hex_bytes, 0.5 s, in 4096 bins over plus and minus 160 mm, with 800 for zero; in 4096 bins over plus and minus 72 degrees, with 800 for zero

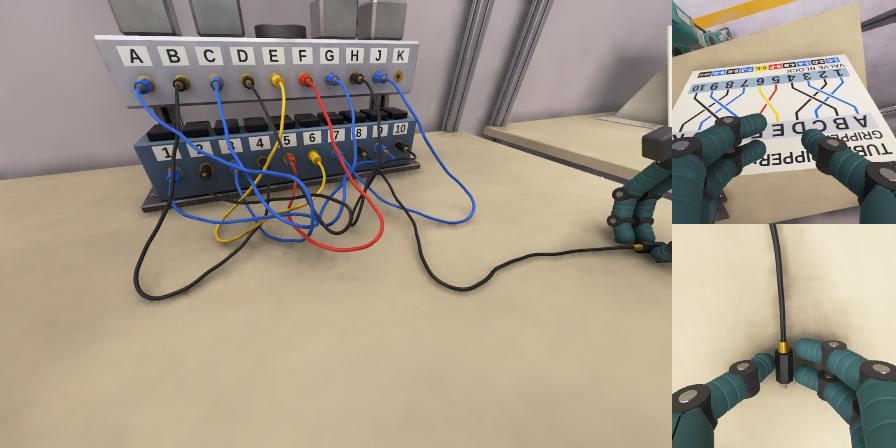R 375 181 219, 3 100 0, 0 0 100, 14, tips 0 -16 145, 12 17 146, -12 15 146. L -480 -164 -97, -1 100 -2, -100 -1 -4, 27, tips 0 22 146, 12 -21 147, -12 -21 147. Base. Head -20 35. Camera 198, 0 58 82, 100 0 0

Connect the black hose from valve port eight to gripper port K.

800800800800800800FFF8008167FC8007C88008007EF7FD800800800800800800C9F800800800800800800800800800800800800800800
